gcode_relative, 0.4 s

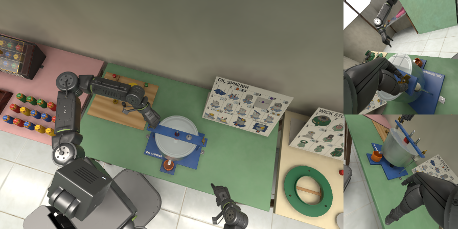R 424 -328 969, 0 0 -100, 49 87 0, 58, tips 12 -10 103, 13 86 105, 5 36 63, -8 34 57, -18 33 52. L 423 120 1042, 2 -3 -100, 0 100 -3, 4, tips 13 -27 104, 13 -51 105, 6 -37 55, -8 -35 49, -18 -34 45. Base. Camera 241 -163 2055, 27 24 -93, 72 -69 3

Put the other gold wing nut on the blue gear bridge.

T1 G91 G1 X29.1 Y56.6 Z34.1 A0.0 B0.0 C0.0 S36.9
T1 M100 (thumb) -0.1 8.7 0.5
T1 M100 (index) 0.0 -14.0 -0.7
T1 M100 (middle) 0.0 0.5 -1.0
T2 G91 G1 X-0.3 Y0.0 Z6.5 A0.0 B0.0 C0.0 S8.0
T2 M100 (thumb) -0.4 6.0 0.9
T2 M100 (index) -0.3 -6.9 0.9
